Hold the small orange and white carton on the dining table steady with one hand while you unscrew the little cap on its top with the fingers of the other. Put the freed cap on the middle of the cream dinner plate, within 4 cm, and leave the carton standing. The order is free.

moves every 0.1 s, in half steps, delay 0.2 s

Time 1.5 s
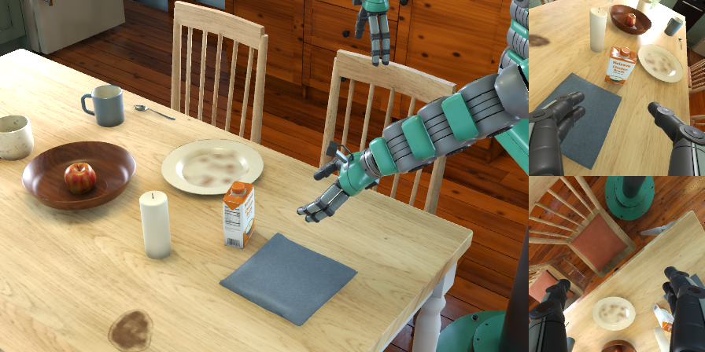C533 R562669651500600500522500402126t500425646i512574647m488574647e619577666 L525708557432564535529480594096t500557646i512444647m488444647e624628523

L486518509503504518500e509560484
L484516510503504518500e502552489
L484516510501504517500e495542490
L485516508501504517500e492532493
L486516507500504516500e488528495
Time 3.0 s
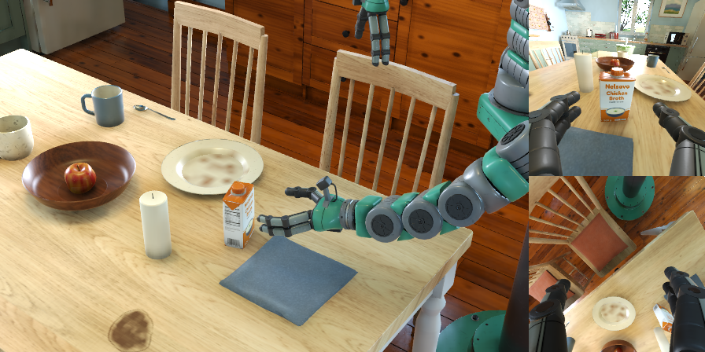C533 R562669651500600500522500402126t500425646i512574647m488574647e619577666 L507722565413519545546499589102t500560646i512441647m488441647e611663521

L490504505e485500508
hold
hold
hold
L482506508t500496500i500501500m500501500
L464512517e455498530
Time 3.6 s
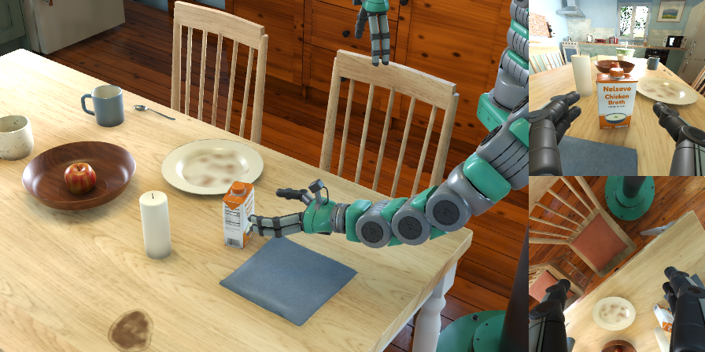C533 R562669651500600500522500402126t500425646i512574647m488574647e619577666 L504723567412517545546500589102t500560646i512441647m488441647e606664523

L456514523t500488501i500507501m500507501e446500538
L457510521t500499500i500501500m500501500
L459506523t500493501i500507501m500507501
L462506520t500504499i500500499m500500499
L473506513t500498500i500504500m500504500
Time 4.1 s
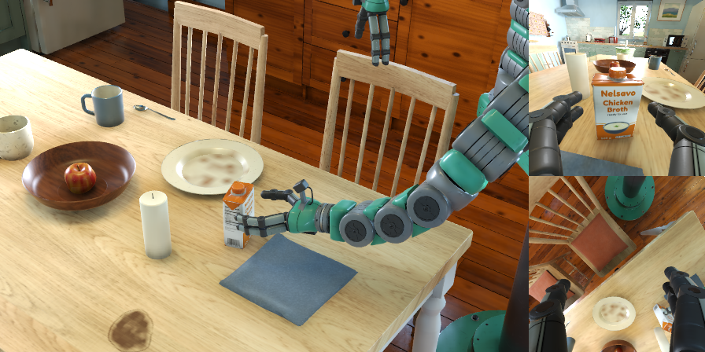C533 R562669651500600500522500402126t500425646i512574647m488574647e619577666 L496725570413517545546500589090t500552646i512445647m488445647e596664530

L482506508t500505499i500498499m500498499
hold
hold
Lt500501500i500499500m500499500
hold
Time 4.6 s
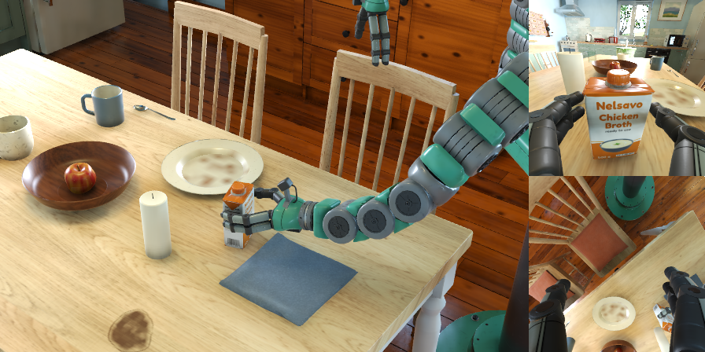C533 R562669651500600500522500402126t500425646i512574647m488574647e619577666 L490726574412517545546500589093t500556646i512446646m488446646e591665536

Lt500495500i500503500m500503500
Lt500490500i500509500m500509500
Lt500488500i500512500m500512500
Li500512500m500512500
Lt500495500i500511500m500511500
Lt500504500i500501500m500501500
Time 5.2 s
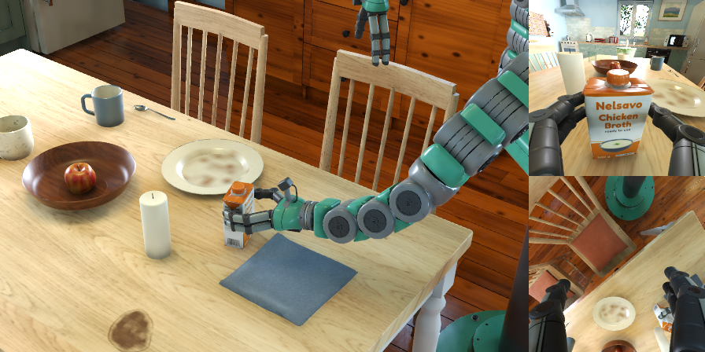C533 R562669651500600500522500402126t500425646i512574647m488574647e619577666 L490726574412517545546500589073t500545646i512455646m488455646e591665536

Lt500501500i500504500m500504500
Lt500492500i500508500m500508500
Lt500485499i500514499m500514499
hold
Lt500483498i500518498m500517498
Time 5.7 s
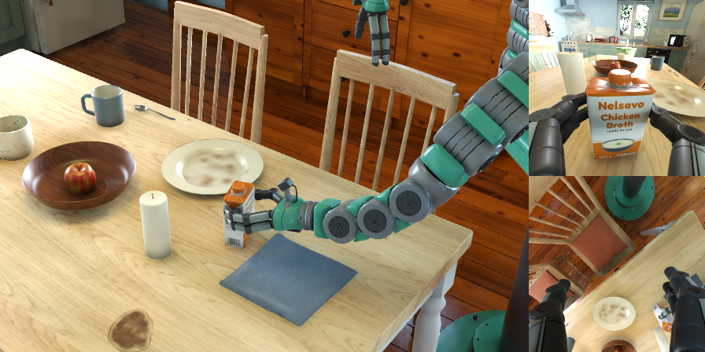C533 R562669651500600500522500402126t500425646i512574647m488574647e619577666 L490726574412517545546500589071t500546646i512458647m488458647e591665536

Lt500482498m500517498
hold
hold
R494502492500512500500t500505500i500495500m500495500 L502498501
R486502482500530500500t500511500i500489500m500489500 L503496500
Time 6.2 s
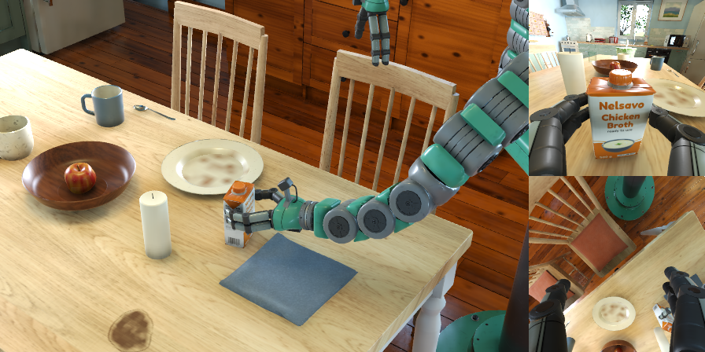C533 R562669651500600500522500402126t500425646i512574647m488574647e619577666 L490726574412517545546500589067t500545646i512460647m488460647e591665536

R474504469500552500500t500511500i500489500m500489500 L507490498
R463506460500570500500t500510499i500489499m500489499 L510486498
R457510452500586500500t500507500i500489500m500489500 L516482500
R457516446500594500500t500506500i500489500m500489500 L520480504
R455516445499596502500t500506500i500488500m500488500 L523480510
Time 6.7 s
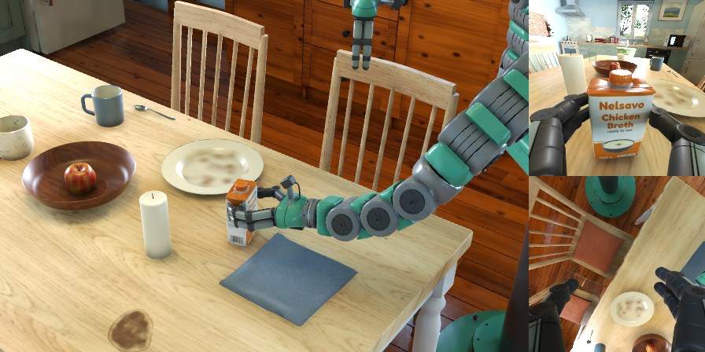C533 R554671642500600500471501404101t500440646i512558647m488558647e612581657 L492724574412517545545500589067t500545646i512460647m488460647e593664535

R454518444499596502500t500506500i500489500m500489500 L522480514
R452520445499596502500t500507500i500489500m500489500 L524484515e515486492
R454520446499596502500t500508500i500488500m500488500 L525492517e509486492
R457524446499598502500t500509500i500488500m500488500 L525496520e511492494
R457524446499598502500t500509500i500488500m500488500 L525496520e517498496
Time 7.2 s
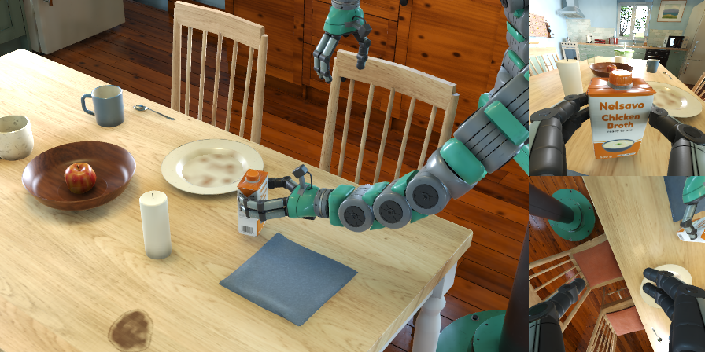C533 R542676627500600501408501461075t500449646i512541647m488541647e600591646 L498720577412517545545500589067t500545646i512460647m488461647e599661532

R455524448499598502500t500509500i500495500m500495500 L526498522e517502496
R455528448499598502500t500509500i500495500m500495500 L523498523e510498498
R457528446499596502500t500511500i500496500m500496500 L523498523e502494501
R458534450499596502500t500508500i500499500m500499500 L523502520e504498501
R457532452499598502500t500506499i500493499m500493499 L523506523e508506499
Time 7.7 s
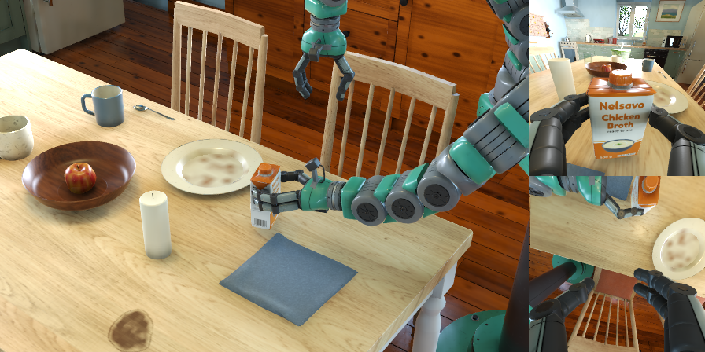C533 R531683613501600501411500546050t500463646i512530647m488530647e586603641 L505720583412517544545500589067t500545646i512460647m488461647e602660532

R456536450499598502500t500502500i500499500m500499500 L521506524e510510501
R458536450499596502500t500504499i500497499m500497499 L520508520e500504503
R460538452499596502500t500503500i500501500m500501500 L518510519e491498508
R462544459500594500500i500501500m500501500 L517514517e492502506
R462542461499592502500 L515512516
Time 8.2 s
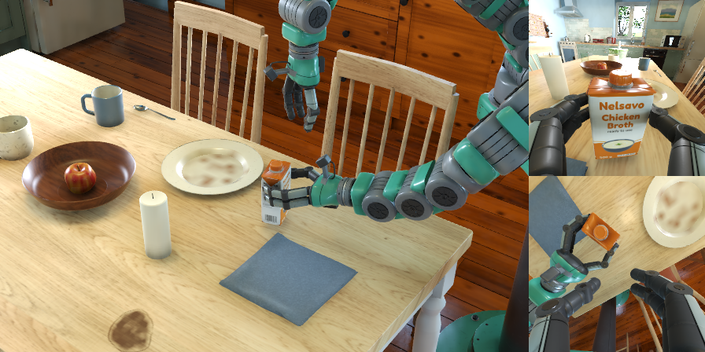C533 R520692600501600500479500598039t500470645i512526646m488526646e571618636 L510723588412517544545500589067t500545646i512460647m488460647e603662532

R467542468499582502500 L511514509
R474534475500568503500 L508512507
R483530486502548501500 L505510504
R491518492500530500500e500504482
R495508496500514500500 L501502498
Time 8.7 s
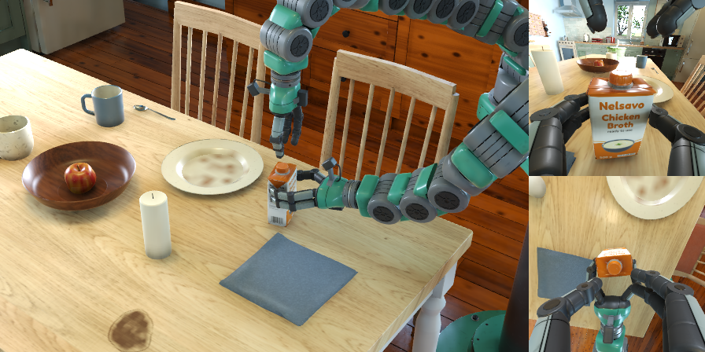C533 R512701593500600500542500591039t500471645i512527646m488527646e563629630 L513726591412517545545500589067t500545646i512460647m488461647e603664533

hold
hold
hold
R497518503
R497536503
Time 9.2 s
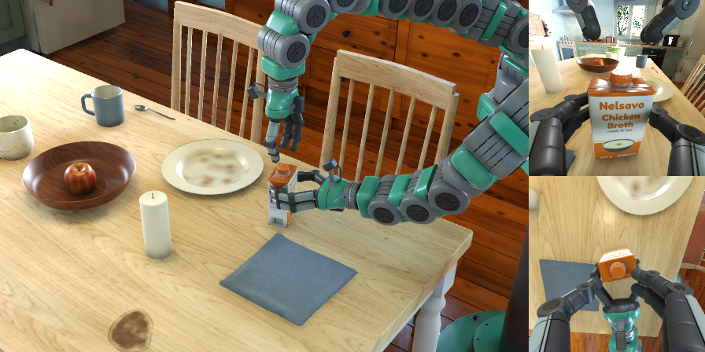C533 R511703592500600500550500587039t500471645i512527646m488527646e563630627 L513726591412517545546500589067t500545646i512460647m488461647e603665533

R497544503
R499538502
R500528500
R500518500
R500508500
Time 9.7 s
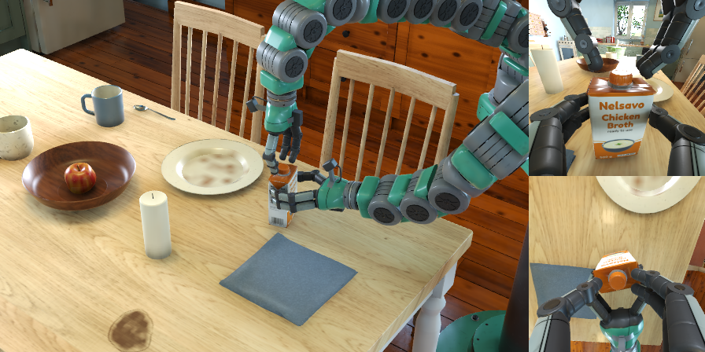C533 R511711593501600500550499587039t500471645i512527646m488527646e562632627 L513726591412517545546500589067t500545646i512460647m488461647e603665533

hold
hold
R503500500t500505500i500495500m500495500
R504502498
Rt500505500
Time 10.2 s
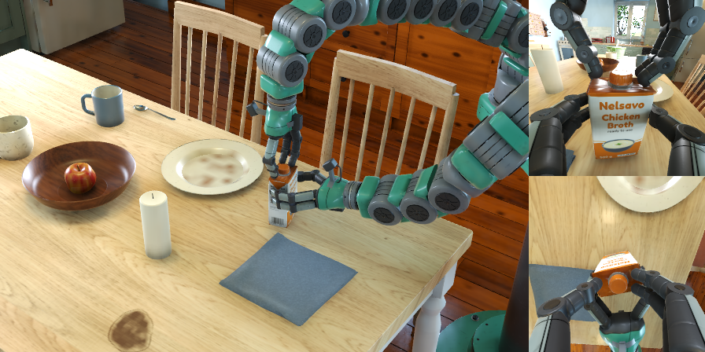C533 R511713593500600500550500587038t500472645i512527646m488527646e562633627 L513726591412517545546500589067t500545646i512460647m488461647e603665533

Rt500505500i500495500m500495500
Rt500505500i500495500m500495500
Rt500505500
R500500500t500505500i500495500m500495500
R500502500t500499500i500495500m500501500
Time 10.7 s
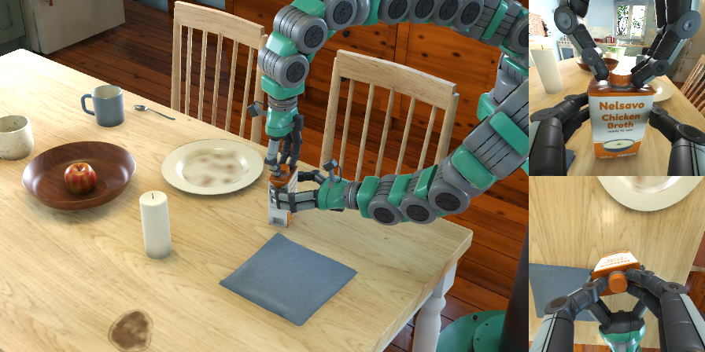C533 R511713592500600500550500587023t500480645i512519646m488520647e563633627 L513726591412517545546500589067t500545646i512460647m488461647e603665533

R500506500t500499500m500501500
R500508500i500498500
R500508500t500510497i500494498m500492498
R500512500t500519493i500488496m500486496
R500514500t500527487i500482492m500480492
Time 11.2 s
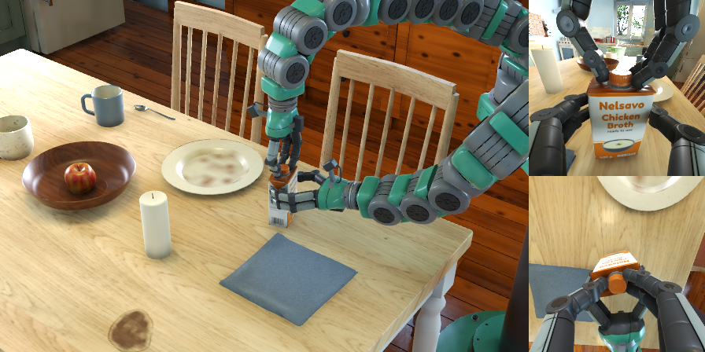C533 R511714592500600500550500587021t500480646i512515646m488519646e563633626 L513726591412517545545500589067t500545646i512460647m488461647e603665533

R500516500
Rt500525488i500485493m500481493
hold
hold
R502514501500492500500
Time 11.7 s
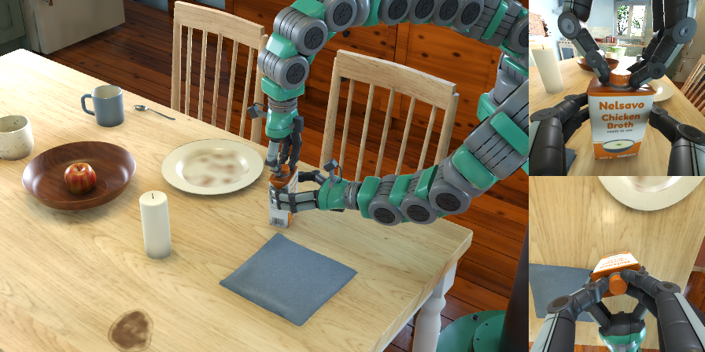C533 R511714592500600500550500587016t500482644i512513645m488518645e563633626 L513726591412517545545500589067t500545646i512460647m488460647e603665533

R500514500500482500500
R500514500500470500500
R500512500500460500500
R500512500500450500500
R500512500500444500500
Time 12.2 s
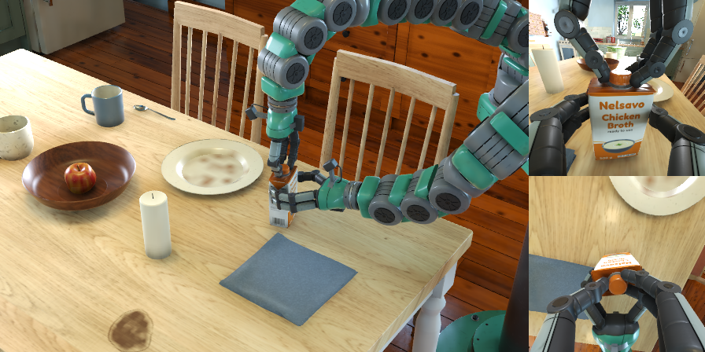C533 R511714592500600500536500593016t500482644i512513645m488517645e563633627 L513726591412517545545500589067t500545646i512460647m488461647e603665533

R501512498500440500500
R503512497500438500500 L497500503
R503512500500436500500
R503512500500436500500e495518509
R501510498500444500500e494520510
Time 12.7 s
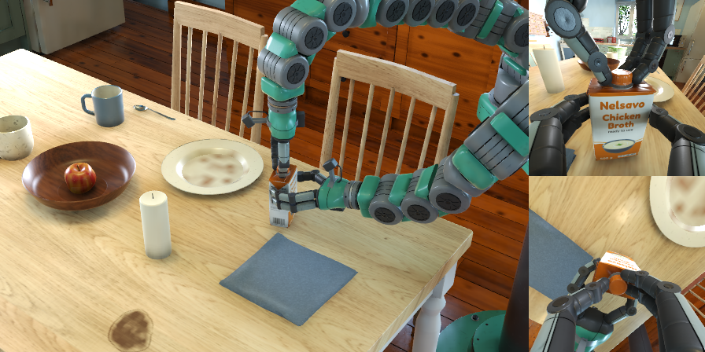C533 R511714592500600500482500598016t500483644i512513645m488517645e562635628 L513726591412517544544500590067t500545646i512460647m488461647e604665533

R501508498500452500500
R501504498500466500500
R501500498500478500500
R500500500500488500500
Rt500520491i500488495
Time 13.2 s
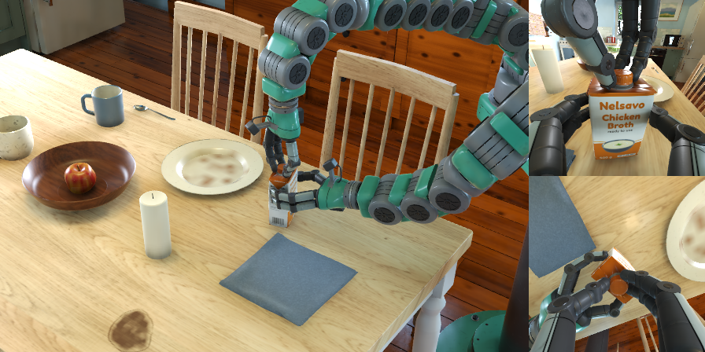C533 R511714592500600500449500586015t500484644i512512645m488519646e561637630 L513726591412517544545500589067t500545646i512461647m488461647e603665533

Rt500515494i500492497m500484494
hold
R501500498498494499500
R501500498498472499500e500496500
R503500500500444500500e504494498
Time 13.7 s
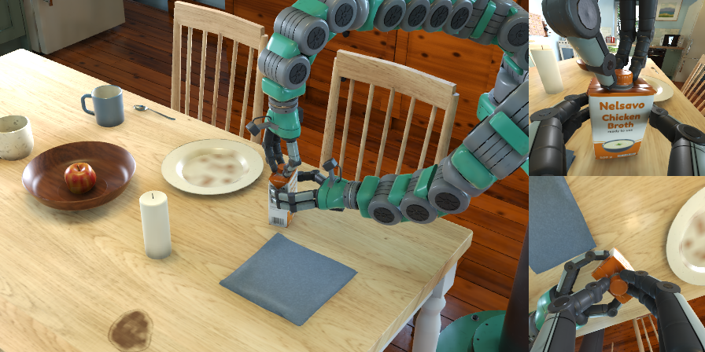C533 R511714592500600500446500584016t500483645i512512645m488519646e561638630 L513726591412517545545500589067t500545646i512461647m488461647e603665533

R504500498500420500500
R503500500500406500500t500516493e498510509
R504500498500398500500e499506507
R506498500500398500500t500519491i500489496m500481493e503496503
R504498501498398499500t500517493i500491497m500483494e499502507
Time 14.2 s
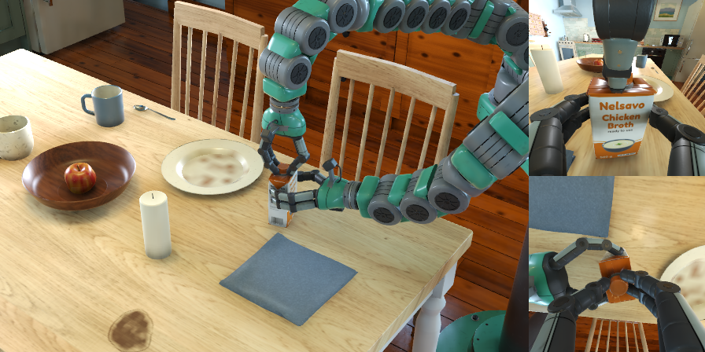C533 R512714591500600500404500528016t500483645i512512645m488519646e561639630 L513726591412517545545500589067t500545646i512461647m488461647e603665533

R504500501498398499500e499502507
R504500501500396500500t500516493i500493497e498508509
R504498501500396500500t500518492i500491496m500482493e502500504
R502500501500396500500t500521490i500489495m500480492e502496501
R502500501500398500500t500523489i500487495m500478492e500500503
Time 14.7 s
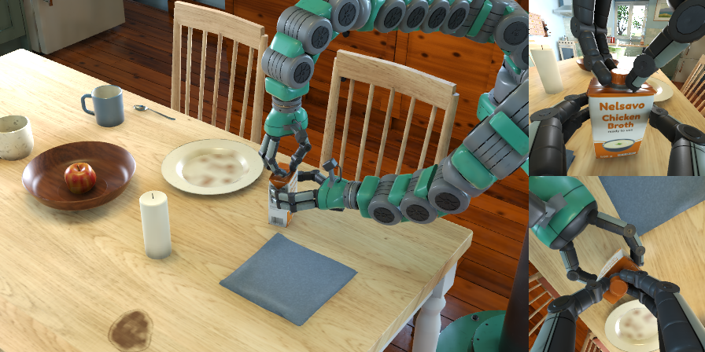C533 R513714592500600500420500440015t500483645i512512645m488519646e561639632 L513726591412517545546500589067t500545646i512461647m488461647e603665533

R502500504500398500500m500478491e499500504
R500500503501398498500i500488495e497500503
R500500503501396498500e497502503
R500500503500396500500t500521490i500490496m500480492e496504505
R497500503500398500500t500523489i500489495m500478491e496504505
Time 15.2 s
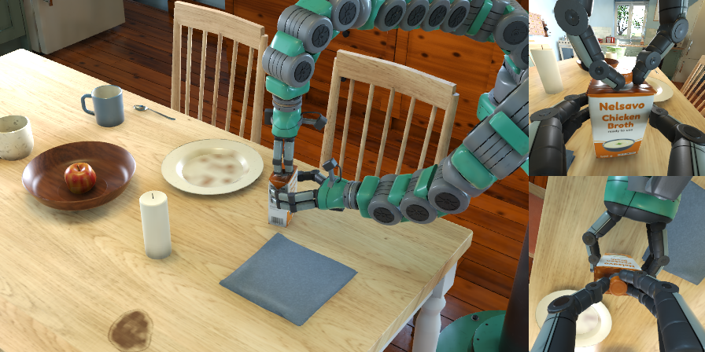C533 R513714593500600500491500400014t500483645i512511645m488519646e562638633 L513726591412517545545500589067t500545646i512460647m488461647e603665533

R497500503500398500500e496502502
R496500502500396500500e497498500
R497500500500396500500e500492494
R497500500500398500500e500496494
R497498500500398500500e497502497
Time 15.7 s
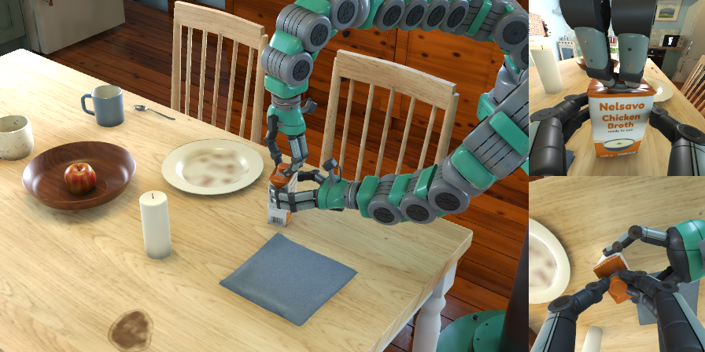C533 R512713594500600500581500441015t500483645i512511645m488519646e561638633 L513726591412517545545500589067t500545646i512461647m488461647e603665533

R496498499500398500500e496506499
R497498497500406500500e498500496
R498498499500420500500e501492493
R498492499500450500500e502492494
R500488500e501494498
